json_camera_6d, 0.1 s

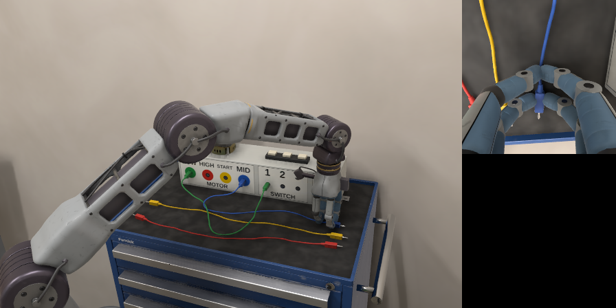R 253 175 1238, 5 90 44, 46 -41 79, 0, tips 19 -2 147, 18 8 148, -18 11 146, -18 -10 146. Camera 737, -6 -89 -44
{"arm": {"position": [0.253, 0.175, 1.238], "rotation": [-0.885, -0.161, 0.437, 0.463, -0.411, 0.785], "gripper": 0.000, "thumb": [0.019, -0.002, 0.147], "index": [0.018, 0.008, 0.148], "middle": [-0.018, 0.011, 0.146], "ring": [-0.018, -0.010, 0.146]}}

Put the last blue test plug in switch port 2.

{"arm": {"position": [0.253, 0.175, 1.238], "rotation": [-0.885, -0.161, 0.437, 0.463, -0.411, 0.786], "gripper": 0.000, "thumb": [0.019, 0.035, 0.116], "index": [0.018, -0.043, 0.101], "middle": [-0.018, -0.036, 0.107], "ring": [-0.018, 0.037, 0.106]}}
